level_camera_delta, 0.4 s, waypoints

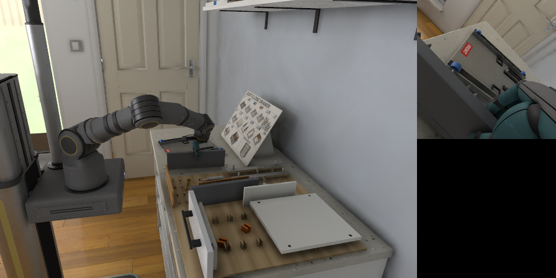R -44 557 1188, -2 100 2, -19 -2 98, 11, tips 12 27 104, 17 50 105, 4 51 105. Base. Camera 627, 1 37 93, 100 -2 0

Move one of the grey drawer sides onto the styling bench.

R500510500500500500489t502517494i500488496m500494498 B500500500
